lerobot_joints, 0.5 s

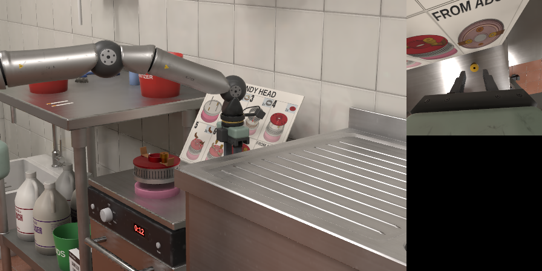R joints 18 79 -15 33 16 69 -17, 715 -274 72, 0 0 -100, -17 -99 0, 40. Torso joints 527. Base. Camera -477 -1713 661, 58 77 -26, 80 -60 -1
{"j1.pos": 17.9, "j2.pos": 79.1, "j3.pos": -15.0, "j4.pos": 33.3, "j5.pos": 15.7, "j6.pos": 68.5, "j7.pos": -16.9, "grip.pos": 36, "t1.pos": 526.7, "forward.pos": 0.0, "left.pos": 0.0, "turn_left.pos": 0.0}

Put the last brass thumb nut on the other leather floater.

{"j1.pos": 18.5, "j2.pos": 84.3, "j3.pos": -14.6, "j4.pos": 29.2, "j5.pos": 15.6, "j6.pos": 67.3, "j7.pos": -16.3, "grip.pos": 36, "t1.pos": 526.7, "forward.pos": 0.0, "left.pos": 0.0, "turn_left.pos": 0.0}
